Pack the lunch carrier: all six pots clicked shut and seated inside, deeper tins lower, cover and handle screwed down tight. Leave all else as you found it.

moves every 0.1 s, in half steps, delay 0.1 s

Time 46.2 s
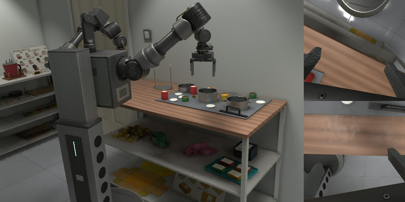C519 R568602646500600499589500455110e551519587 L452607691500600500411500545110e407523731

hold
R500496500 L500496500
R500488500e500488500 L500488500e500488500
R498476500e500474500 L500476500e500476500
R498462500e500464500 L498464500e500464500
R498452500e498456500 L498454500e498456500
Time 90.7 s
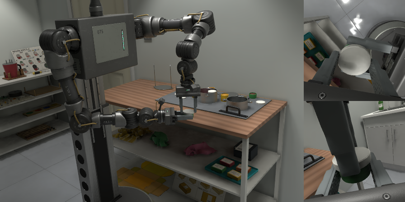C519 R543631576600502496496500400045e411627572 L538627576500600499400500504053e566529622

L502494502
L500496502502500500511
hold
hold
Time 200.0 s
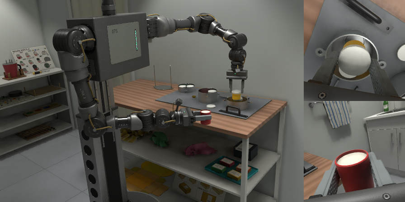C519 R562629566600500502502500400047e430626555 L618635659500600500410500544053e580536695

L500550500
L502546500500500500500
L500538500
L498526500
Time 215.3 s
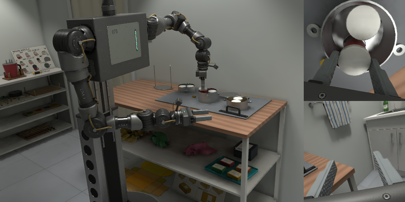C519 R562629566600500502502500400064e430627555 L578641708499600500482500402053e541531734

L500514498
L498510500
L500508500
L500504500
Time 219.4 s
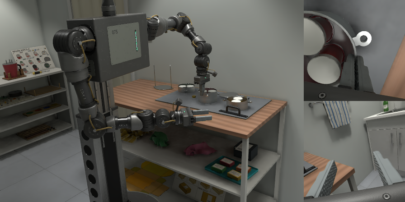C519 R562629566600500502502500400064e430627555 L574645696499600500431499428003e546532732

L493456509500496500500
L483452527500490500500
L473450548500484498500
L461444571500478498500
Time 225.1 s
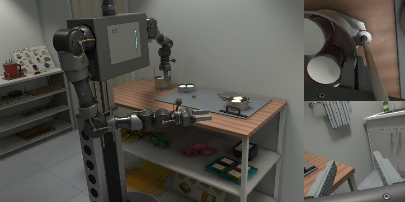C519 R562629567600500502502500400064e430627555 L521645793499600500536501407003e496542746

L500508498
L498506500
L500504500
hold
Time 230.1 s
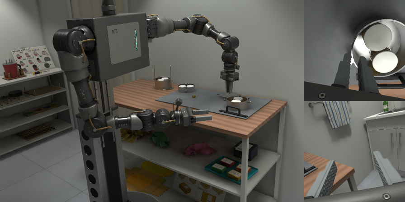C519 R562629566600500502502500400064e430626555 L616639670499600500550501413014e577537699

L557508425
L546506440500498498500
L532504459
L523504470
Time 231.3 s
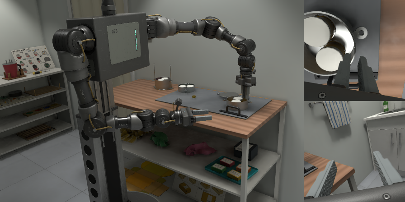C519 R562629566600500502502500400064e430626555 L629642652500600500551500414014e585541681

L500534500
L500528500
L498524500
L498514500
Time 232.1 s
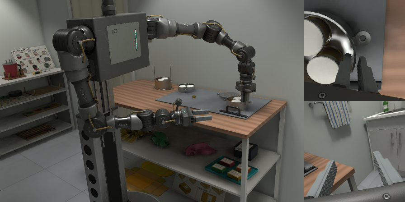C519 R562629566600500502502500400064e430626555 L629650652500600500552500414003e586545678

hold
L500490500
L500474500
L498462502
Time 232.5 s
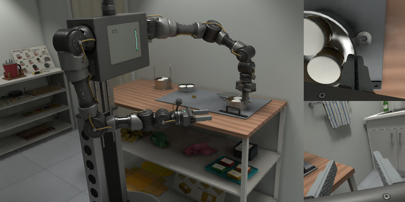C519 R562629566600500502502500400064e430626555 L629648652500600500551500414003e586544680

L491458507
L480458522
L466462541
L450464566500502500500e468470583
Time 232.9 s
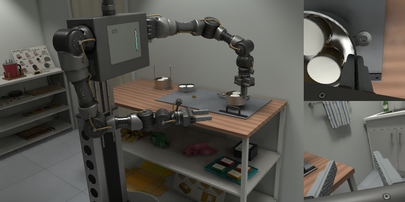C519 R562629566600500502502500400064e430626555 L626640657500600500551500414003e583539688

L436464582
L427462594500504502500
L423460597
L423460597502504502500
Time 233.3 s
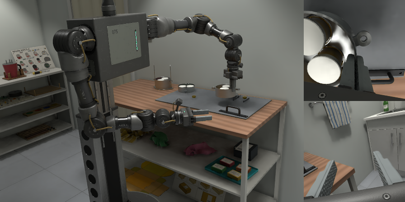C519 R562629566600500502502500400064e430627555 L612633675500600500549499413003e570535710

L425460597502504500500
L425460597500504500500
L423462597500504502500
L423462597
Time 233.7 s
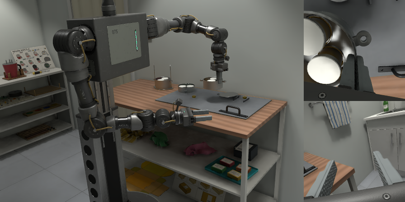C519 R562629566600500502502500400064e430627555 L596625695501600499547499412003e550536729

L423462597502504502500e398484561
L423462595e401452549
L422460599502504502500e404430539
L425458597e409416528
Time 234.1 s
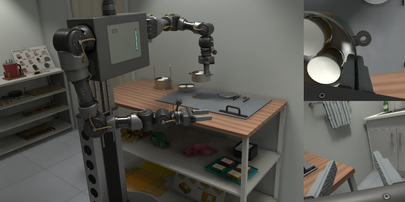C519 R562629566600500502502500400064e430627555 L580617716500600499545499411003e528529740

L427458598502504500500e412416518
L425456597502504500500
L425460597502504500500
L422460599
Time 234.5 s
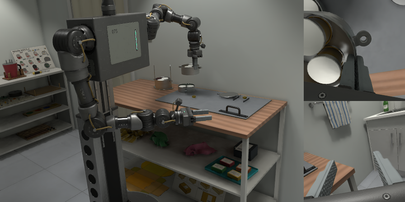C519 R562629566600500502502500400064e430627555 L565609736500600500542500409003e509515743

L425462597502502500500
L425462597502504502500e430474497
L422462599502504502500e438474494
L422468599502504500500
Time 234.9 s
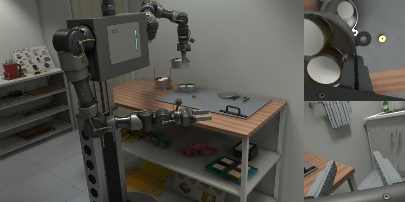C519 R562629566600500502502500400064e430627555 L549601757500600500540500408003e494509743

L420476601
L420484601502504500500
L422488601
L424492599502504502500
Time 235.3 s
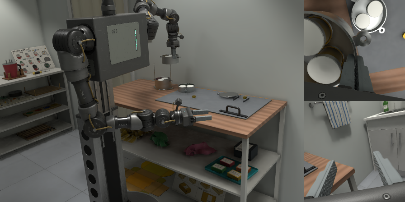C519 R562629566600500502502500400064e430626555 L532598778500600499537499407003e488505742

L431494590
L448508567504502502500
L470530539
L487548515e499540510
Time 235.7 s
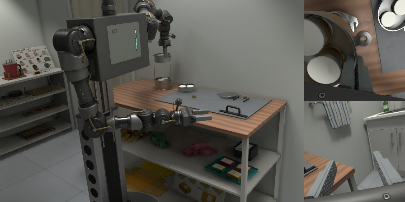C519 R562629567600500502502500400064e430626555 L521600792500600500536500407003e490507742

L498554502
L500550498
L502536498
L500520498
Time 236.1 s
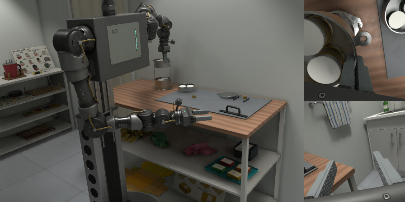C519 R562629567600500502502500400064e430627555 L521611793500600500536500407003e490515744

hold
hold
L500498500
L500500500
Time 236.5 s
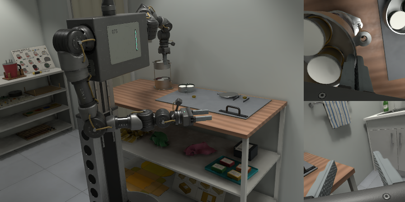C519 R562629566600500502502500400064e430627555 L521612793500600500536501407003e490516744

L500504500
L498506500
L498506500
L498506500
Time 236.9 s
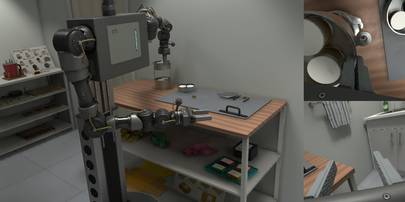C519 R562629566600500502502500400064e430627555 L521613793500600500536500407003e490517745

L500508500
L500508500
L500506500
L498504500
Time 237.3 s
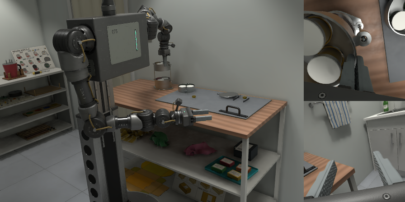C519 R562629566600500502502500400064e430627555 L521616793499600500536500407003e490518745

hold
hold
L500500498
L500514498
L500530498
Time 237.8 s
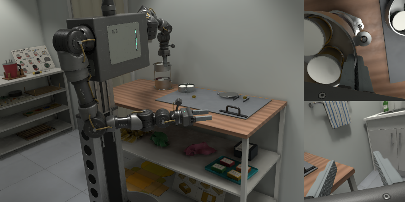C519 R562629566600500502502500400064e430627555 L521617793500600500536500407003e491520745

L498546500
L500554500
L500550500
L500538500
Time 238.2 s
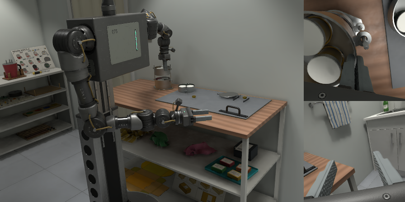C519 R562629567600500502502500400064e430627555 L521627793500600500536500407003e492527746

L498524500
L498514500
L500508500
L500508500
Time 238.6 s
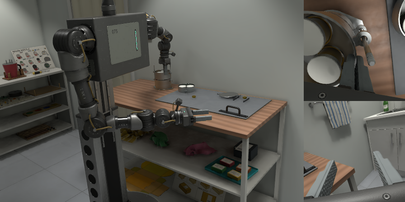C519 R562629566600500502502500400064e430627555 L521632793500600500536500407003e493531746

hold
hold
hold
L500502498500500500511
hold
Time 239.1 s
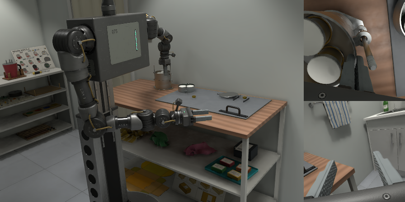C519 R562629566600500502502500400064e430627555 L521633793500600500536501407003e493531746

hold
L500500500
L500490500
L500476500
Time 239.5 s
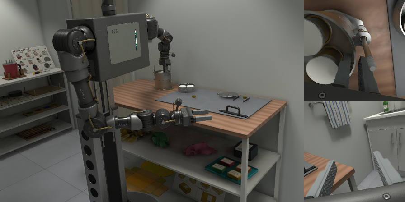C519 R562629566600500502502500400064e430627555 L521633793500600500536501407014e493531746

L498464500
L498460498e486478499
L500456498e490472497
L502454498500502500500e492470497
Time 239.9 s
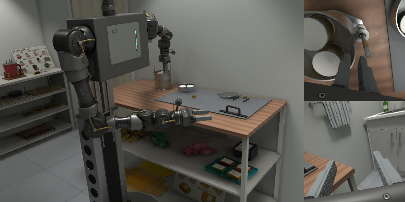C519 R562629566600500502502500400064e430627555 L521626793500600501536501407014e491525746

L509448489500512500500e492456495
L521440474500524500500e493446493
L537458451500546500500
L555496427498570500500
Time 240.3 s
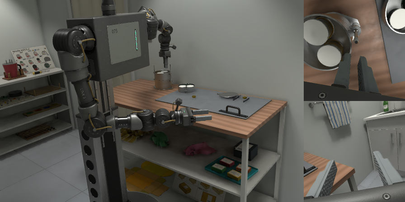C519 R562629567600500502502500400064e430626555 L524615789500600501524501403014e490515744

L564542418498578500500
L564576422498576500500
L557594431498568500500
L550592436500562500500e546550506
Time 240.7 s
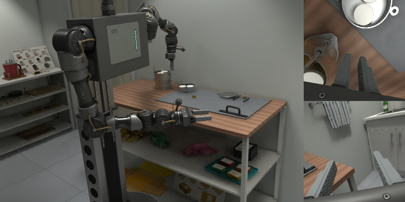C519 R562629566600500502502500400064e430626555 L536625773500600500471500404014e497518745

L543580444500554498500
L537566451500546498500
L525548464500534500500
L519534474500524500500
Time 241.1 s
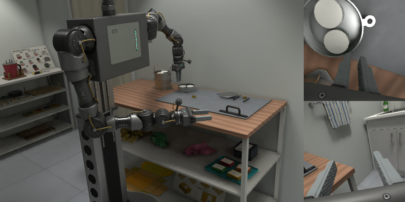C519 R562629566600500502502500400064e430627555 L545641762500600500438500421014e506526745

L511520485500514500500
hold
hold
hold
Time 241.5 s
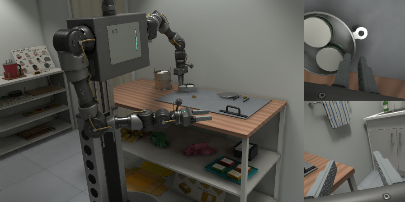C519 R562629566600500502502500400064e430627555 L547645760500600500432500427014e508528745

hold
L500514500
L500528500
L500534500
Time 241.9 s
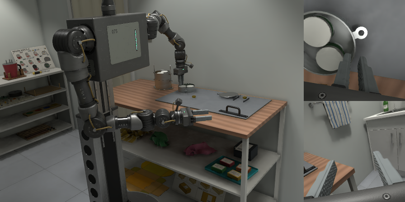C519 R562629566600500502502500400064e430627555 L547646760500600500432500427014e509530745

L500532500e506528501
L500526500
L500520498
hold
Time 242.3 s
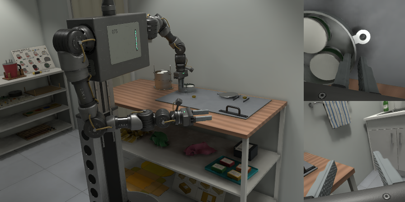C519 R562629566600500502502500400064e430627555 L547653760500600500432500427014e511534745

L500504498498500500486
hold
L498500500500500500500
L498498500
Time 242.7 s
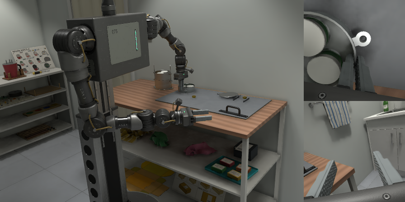C519 R562629566600500502502500400064e430627555 L547654760500600499432500427003e511535745

L498496500
L500484500
L500468500
L500458500
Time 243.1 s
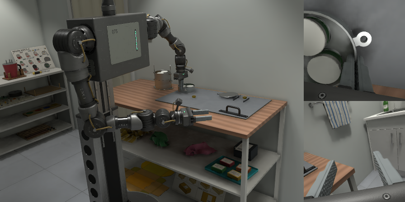C519 R562629567600500502502500400064e430627555 L547652760500600499432499427003e510532745

L498454500
L498448500500498498500
L498438502500496500500e472464501
L495418506500494500500e468452499
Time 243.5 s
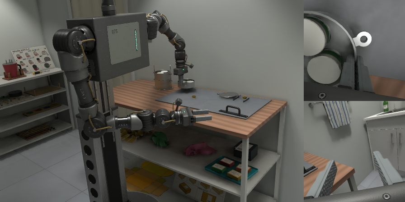C519 R562629566600500502502500400064e430627555 L547642760500600500433500426003e507525745

L493396507500492500500
L491378509500492500500
L491368511500490498500
L482374522500478498500e457426482
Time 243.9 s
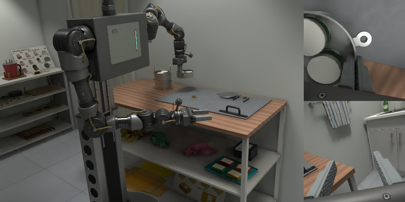C519 R562629567600500502502500400064e430626555 L546620762500600499437499423003e499509743

L468390537500462500500e455444484
L448426565500438500500e457476492
L432464588500416500500
L422488601502404500500
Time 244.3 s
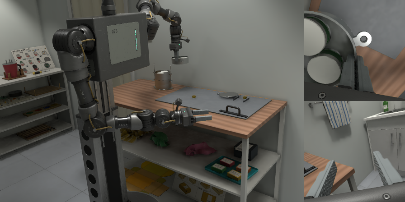C519 R562629566600500502502500400064e430626555 L538600771500600499466499406003e491502741

L423496597502408500500
L434508582502422500500
L452522558502442500500
L475540532502468502500
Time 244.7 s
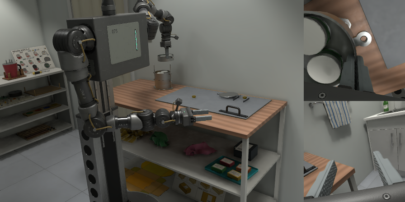C519 R562629567600500502502500400064e430626555 L523601790501600499527499404003e489509743

L491552511
L502548500
L502534498
L500516498502500500500
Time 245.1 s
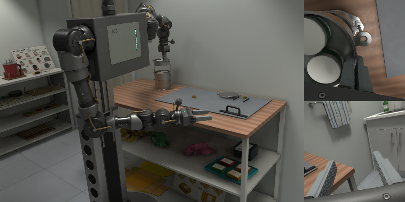C519 R562629567600500502502500400064e430626555 L521611793500600499535499406003e490516744

hold
hold
L500496500
L500498500502500500500
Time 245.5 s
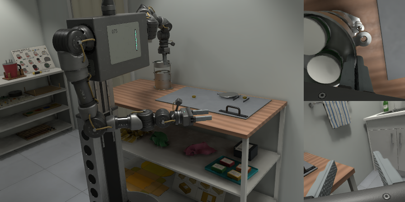C519 R562629566600500502502500400064e430626555 L521612792500600499536499407003e490516744

L500498500
hold
hold
L500500500502498500500
L500502502
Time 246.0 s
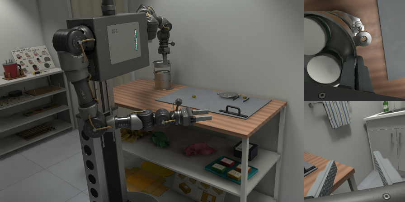C519 R562629566600500502502500400064e430626555 L521612793500600500536500407003e489517744

L500506502
L500508500502500500500
L500510500
L498508500
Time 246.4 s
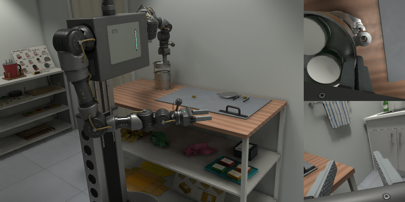C519 R562629566600500502502500400064e430626555 L521614793500600501537501407003e489518745

L500508500
L500506498
hold
hold
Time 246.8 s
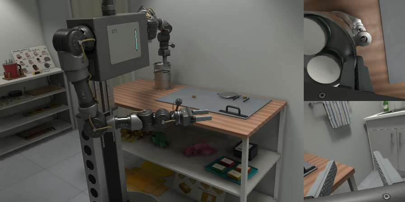C519 R562629566600500502502500400064e430626555 L521616793500600501537501407003e490519745

L498498500
hold
L500500500
L500514500e498516502
L500528500e498530504
L500528500e502524502
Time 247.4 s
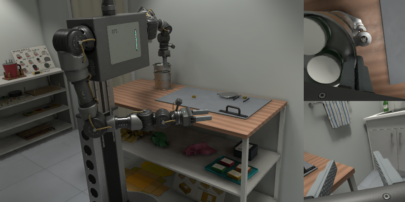C519 R562629566600500502502500400064e430626555 L521619793500600501537500407003e489522745

L498520500
L498514498
L498508498
L498504500
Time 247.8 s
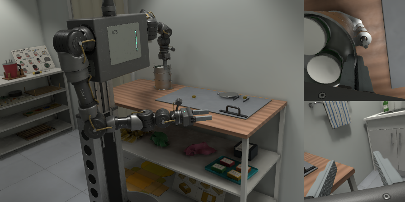C519 R562629566600500502502500400064e430627555 L521623793500600501537501407003e490525745

hold
hold
L500502500500500500511
hold
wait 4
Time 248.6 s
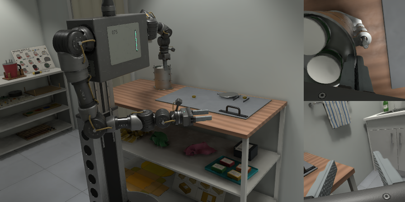C519 R562629566600500502502500400064e430627555 L521623793500600501537500407014e490525746

hold
hold
L500496500
L500484500
L500468500
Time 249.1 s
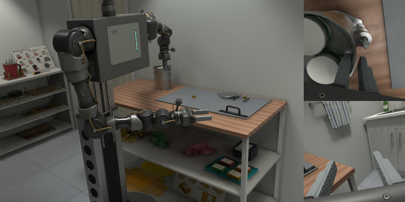C519 R562629566600500502502500400064e430627555 L521623793500600501537501407014e490524745

L498446500
L505430494500500500514
L530434479500506498500
L562452460500514498500
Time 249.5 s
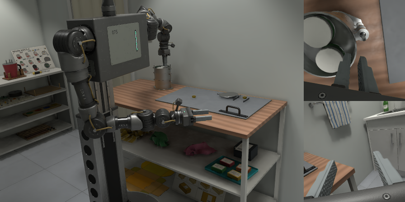C519 R562629566600500502502500400064e430627555 L522611792500600501536501407014e489515744

L588486444498522498500e526488500
L604516435498524498500e540508504
L607540434498524498500e550528507
L602552435498524498500
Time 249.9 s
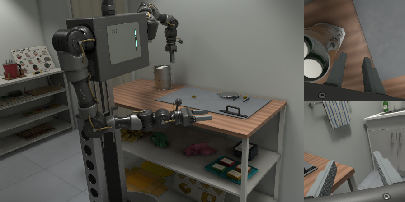C519 R562629566600500502502500400064e430627555 L540610781502600500522500402028e497515744

L598556437498522498500
L596560437500522496500
L596560437500524496500
L596560437498524498500
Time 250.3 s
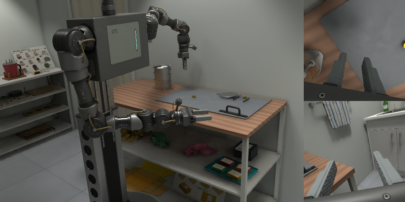C519 R562629566600500502502500400064e430626555 L559620769503600499508499400028e508521745

L598560437498522498500e586546484
L596560439498522498500
L598560437498524496500
L596558437498522498500
